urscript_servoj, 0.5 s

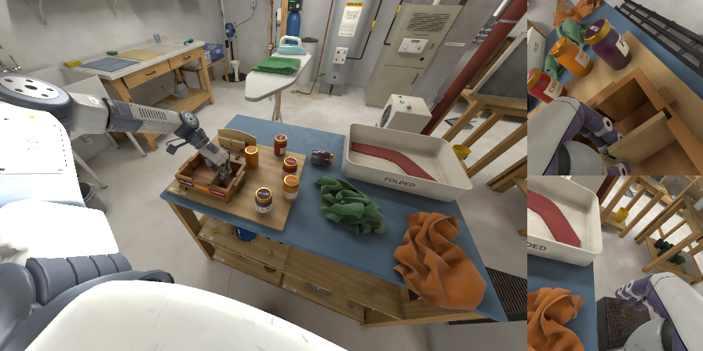R joints 98 83 -78 126 -112 93 -113, 460 -397 259, 0 0 -100, 88 -48 0, 96, tips 15 -12 123, 21 106 124, 4 106 125, -13 107 122, -28 104 102. L joints -66 121 34 84 155 -58 -102, 498 352 49, -1 -4 -100, 0 100 -4, 2, tips 15 -37 124, 23 -54 125, 7 -54 125, -10 -42 56, -22 -42 51. Torso joints 648. Camera 124 28 558, 63 24 -74, 36 -93 0
servoj([1.7172, 1.4536, -1.3552, 2.1925, -1.9519, 1.6196, -1.9770]) # right
rq_move(0) # right
set_thumb([0.015, -0.012, 0.123]) # right
set_index([0.021, 0.106, 0.124]) # right
set_middle([0.004, 0.106, 0.125]) # right
set_ring([-0.013, 0.107, 0.122]) # right
set_little([-0.028, 0.104, 0.102]) # right
servoj([-1.1568, 2.1163, 0.5960, 1.4665, 2.7080, -1.0061, -1.7840]) # left
rq_move(251) # left
set_thumb([0.015, -0.037, 0.124]) # left
set_index([0.023, -0.054, 0.125]) # left
set_middle([0.007, -0.054, 0.125]) # left
set_ring([-0.010, -0.042, 0.056]) # left
set_little([-0.022, -0.042, 0.051]) # left
set_torso([0.648])

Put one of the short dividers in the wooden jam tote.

servoj([1.7179, 1.4514, -1.3547, 2.1908, -1.9513, 1.6210, -1.9769]) # right
servoj([-1.1587, 2.1287, 0.5737, 1.4588, 2.7341, -0.9964, -1.8088]) # left
rq_move(255) # left
set_thumb([0.016, -0.047, 0.121]) # left
set_index([0.022, -0.048, 0.122]) # left
set_middle([0.006, -0.049, 0.123]) # left
set_ring([-0.011, -0.043, 0.056]) # left
